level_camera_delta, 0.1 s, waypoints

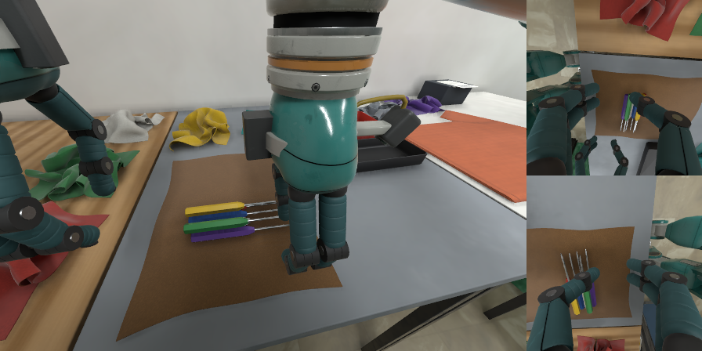R 33 175 127, 1 100 -1, 19 -1 -98, 37, tips 0 -29 145, 12 25 146, -12 25 146. L -152 117 111, 0 100 -1, -21 1 98, 42, tips 0 30 145, 12 -28 146, -12 -28 146. Base. Head -12 38. Camera 248, 0 61 79, 100 0 0

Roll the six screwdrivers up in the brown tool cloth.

R501502499500500500504t500499501i500504501m500503501 L509510497500500500499t500500500i500500500m500500500 B500500500 E496498
